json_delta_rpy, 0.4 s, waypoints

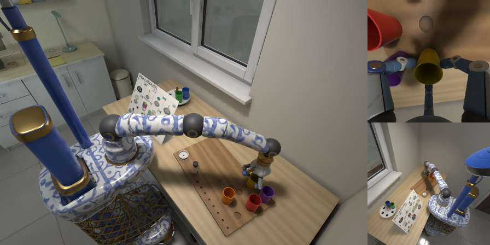R 512 -467 815, 0 0 -100, 71 70 0, 51, tips 0 -35 135, 28 16 133, -28 17 133. Base. Camera -59 -617 1675, 45 55 -70, 78 -63 0

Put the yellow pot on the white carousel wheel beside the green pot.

{"arm": {"position": {"x": 0.0, "y": 0.1, "z": 0.2}, "grip": 0.24, "thumb": {"thumb_x": 0.0, "thumb_y": 2.6, "thumb_z": 0.7}, "index": {"index_x": -7.3, "index_y": -3.8, "index_z": -3.5}, "middle": {"middle_x": 6.8, "middle_y": -4.2, "middle_z": -3.4}}, "base": {"forward": -0.4, "left": 0.5, "turn_left": 0.0}}
